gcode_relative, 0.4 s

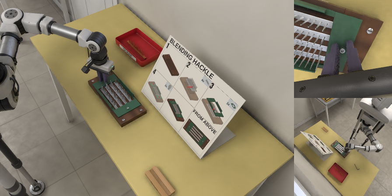R 652 27 42, 1 0 -100, -49 87 0, 14. Base. Camera 299 -818 1008, 37 51 -78, 82 -58 0

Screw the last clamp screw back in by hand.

G91 G1 X14.9 Y0.8 Z0.5 A0.0 B0.0 C0.0 S13.2
M100 (base) -0.2 0.1 0.1
